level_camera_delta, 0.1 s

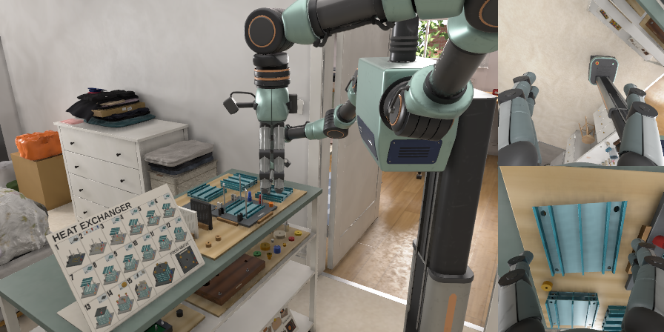R 96 700 1693, 0 100 0, -50 0 -87, 126, tips 0 -81 142, 12 80 143, -12 80 144. L 36 243 668, 0 100 0, 8 0 100, 126, tips 0 75 145, 12 -74 147, -12 -74 147. Base. Camera 759, -1 33 94, 100 3 0

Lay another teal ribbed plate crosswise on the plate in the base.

R500517499500500500500t500500500i500500500m500500500 L499500500 B500500500
